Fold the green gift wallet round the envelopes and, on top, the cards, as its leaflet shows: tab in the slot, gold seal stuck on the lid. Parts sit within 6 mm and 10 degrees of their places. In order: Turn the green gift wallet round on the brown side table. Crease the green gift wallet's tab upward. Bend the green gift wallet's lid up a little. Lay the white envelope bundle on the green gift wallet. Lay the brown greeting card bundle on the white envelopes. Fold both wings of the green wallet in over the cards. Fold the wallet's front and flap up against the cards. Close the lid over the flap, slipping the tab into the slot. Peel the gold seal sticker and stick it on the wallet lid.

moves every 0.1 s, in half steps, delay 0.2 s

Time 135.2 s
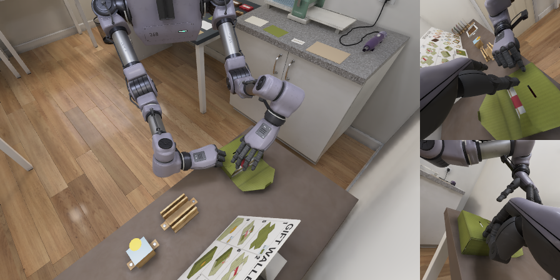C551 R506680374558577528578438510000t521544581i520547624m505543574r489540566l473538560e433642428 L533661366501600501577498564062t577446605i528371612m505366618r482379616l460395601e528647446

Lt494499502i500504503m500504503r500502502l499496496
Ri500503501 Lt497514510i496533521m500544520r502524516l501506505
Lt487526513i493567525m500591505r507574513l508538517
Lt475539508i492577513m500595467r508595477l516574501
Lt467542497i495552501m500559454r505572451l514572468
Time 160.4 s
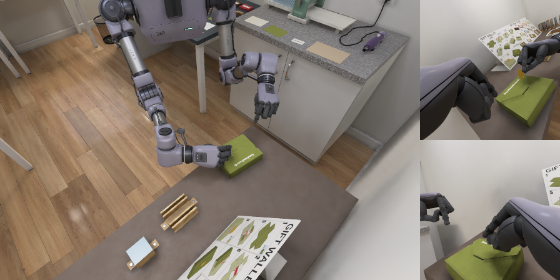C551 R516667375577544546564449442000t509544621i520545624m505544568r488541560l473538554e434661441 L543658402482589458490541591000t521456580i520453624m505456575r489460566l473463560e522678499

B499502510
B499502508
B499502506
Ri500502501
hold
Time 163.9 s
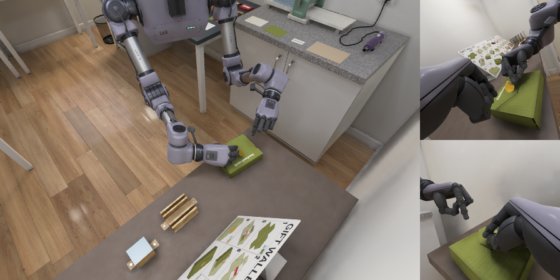C551 R521675381568555548572456447000t509544621i520545624m505544568r488541560l473538554e440662444 L539668391474586457527550582000t521456580i520453624m505456575r489460566l473463560e527675496

R500504500499500504500 L471524453491534492500
L482514470493522494500
R500500500
L500502502
hold
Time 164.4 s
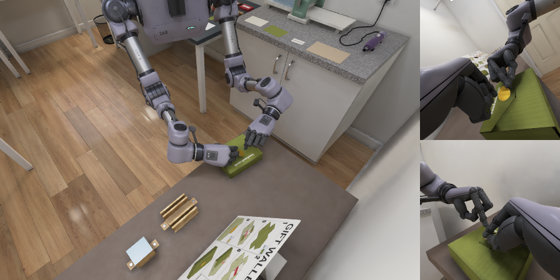C551 R521676380567558547574458447000t509544621i520545624m505544568r488541560l473538554e441662444 L532673380468585457551553567000t521456580i520453624m505456575r489460566l473463560e529669485

hold
hold
hold
R498500500 L502500498
hold
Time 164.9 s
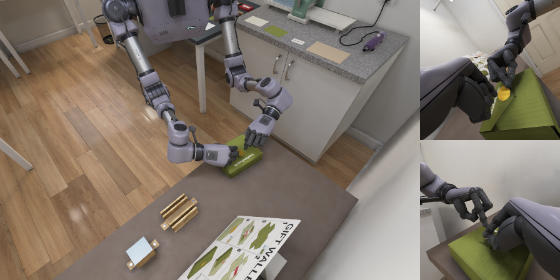C551 R521676380567558547574458447000t509544621i520545624m505544568r488541560l473538554e440662444 L532673380468585457551553567000t521456580i520453624m505456575r489460566l473463560e529669485

hold
hold
L488510497
Rt500499500 L479520493
L479522493
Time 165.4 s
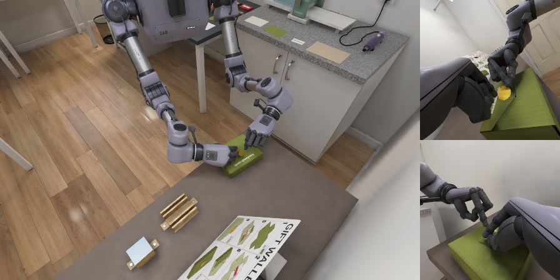C551 R521676380567558547574458447000t509544621i520545624m505544568r488541560l473538554e440662444 L532674380468585457551553567000t521456580i520453624m505456575r489460566l473463560e529669484

L486518497
L494516499
L496514499
Rt501500501
hold
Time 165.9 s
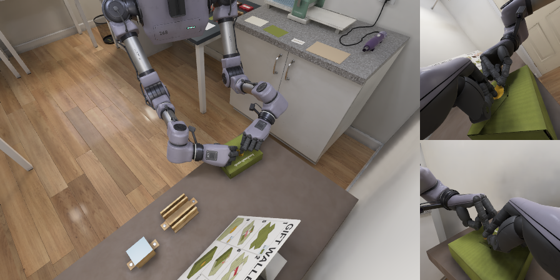C551 R521676380567558547574458447000t508543621i520545624m505544568r488541560l473538554e440662444 L529678379468585457551553567000t521456580i520453624m505456575r489460566l473463560e525670485

R496498501t502504499i500499499
R494498501i500498499
R492500500t502501500i500502501
R490500500
R490500500
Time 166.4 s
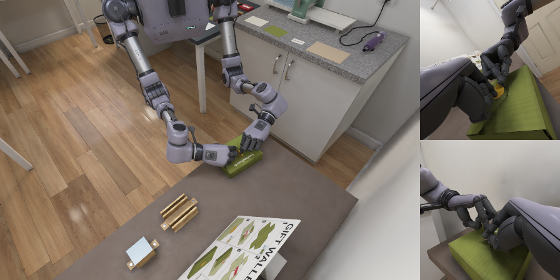C551 R520676380567558547574458447000t508544621i520543623m505544568r488541560l473538554e440662444 L528678379468584457551554567000t521456580i520453624m505456575r489460566l473463560e525670485

R492500500t502501500i500501500
R491498502
R489492502t502500500i500504501 L500502500
R484484501500500502500t501494501i501512504m500500502r500499502l500500501
R476474499499500504500t501481502i502525505m500499504r500499504l500499504
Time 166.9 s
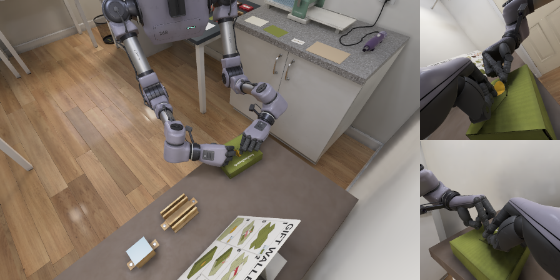C551 R518676381567558547574458447000t508544621i520544623m505544568r488541560l473538554e438663444 L528679379468584457551553567000t521456580i520452625m505456575r489460566l473463560e525670485

R457460499498500508500t500474502i502525503m500500505r500499505l500499505
R441446498497500514500t502479501i502525501m500500505
R433440498496498518500t503489500i502515499m500500503
R437442497497498516500t503497500i501506498r500500501 Li500502499
R462464498498500510500t502500500i500499498
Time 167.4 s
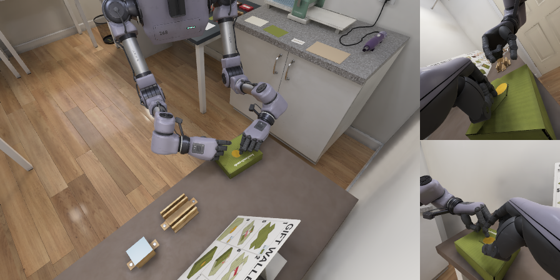C551 R507666380562564546577463448025t510519624i523574628m505544574r489540565l473537559e435665444 L528679379468584457551553567000t521456580i520452625m505456575r489460566l473463560e525670485

R486486499 Li500503499
Rt502501501i500499500 Li500499500
Ri500499500 Li500501500
L500502500i500502499
Rt515508500i501509500m500500505r500500501
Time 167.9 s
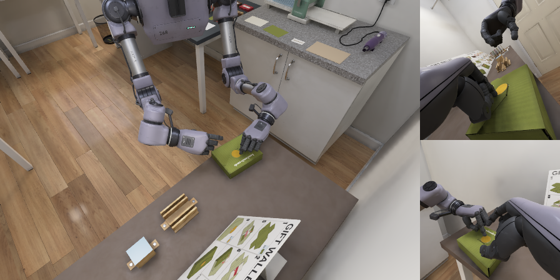C551 R500660380558568545579467448026t514518624i523575626m505543574r489540566l473538560e431665442 L528679379468585457551553567000t521456580i520453624m505456575r489460566l473463560e525670485

Rt541527493i503535495m500511531r500499516l500499506
Rt552548477i505553484m500554551r499526548l499507528 Li500503499
Rt537562461i506551475m500597529r494577547l492543544 Li500502499
Rt500563456i504531480m500597494r492598517l484579523 Li500503499
Rt486541471r493574488l484576496 Li500502499
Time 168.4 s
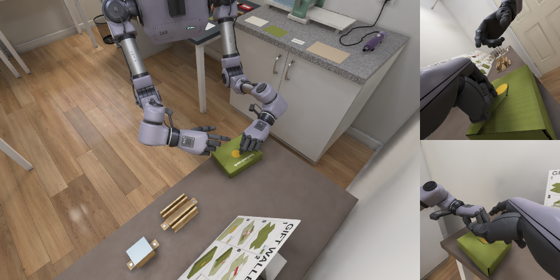C551 R500660380558568545579467448028t564552612i527618618m505572621r489549602l473538578e431665442 L528679379468584457551554567000t521456580i520453625m505456575r489460566l473463560e525670485

Rt490515490i501507493m500513491l492537487 Li500501500
Rt497499502i499494506m500493506r499510491l498508494 Li500502499
Rt497485510i496464524m500455521r502483510l502493505
Rt488473512i493430528m500413501r507430512l508465513 Li500503498
Rt476461507i492420515m500409464r508404480l515430495 Li500501499
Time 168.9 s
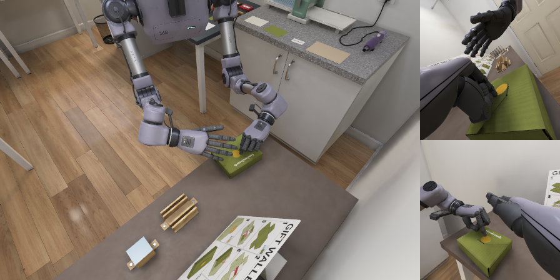C551 R500660380558568545579467448020t559597580i529630611m505635617r481636605l457615593e431665442 L528679379468584457551554567000t521456580i520452625m505456575r489460566l473463560e525670485

Rt468457497i495446502m500443454r506426454l514432465
Rt475469496r502470453 Li500505498
Rt486483494m500497491 Li499507498
Rt492496496i500498499m500499494r500500492l500499493 Li499508497
R502502500496498501500t498499497i500497499m500500494l500500495 Li500506498
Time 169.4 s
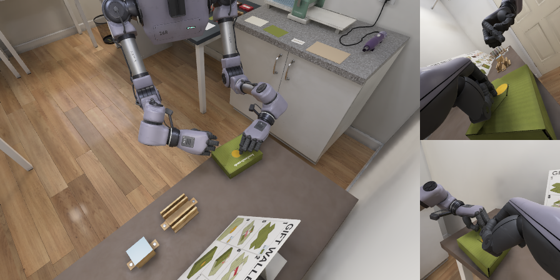C551 R500660380558568545579467448000t528547586i521551626m505544580r489540571l473537566e431665442 L528679378468584457551554567000t521456580i520452624m505456575r489460566l473463560e525670485

R514512501481488502500t499498499i500497499m500500496 L502498502i499508496
R528522502463476502500t499499499 L502496502i500506497
R536528504454470502500t499500499 L504492501i500505497
R536530504453470502500t499500499 L504490501i500501500
R535530501453472502500t499500499 L508492502i500496502
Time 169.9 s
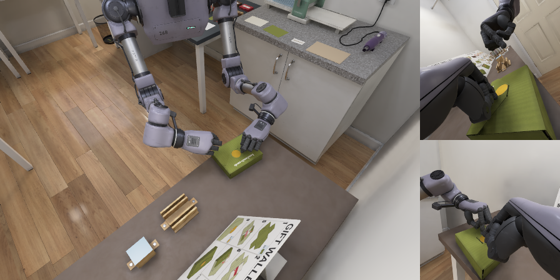C551 R505664380551578536586459469000t522544581i520547624m505544574r489540566l473537560e436662441 L529678379468585457551553567000t521456580i520461621m505456575r489460566l473463560e525670484

R532530503452472504500 L513496505i500495503
R532530503454472504500 L519498506i500498501
R530530502458474503500 L521498507i500498501
R522530501471482502500 L516500503i500497501
R514526501484492501500 L512504503
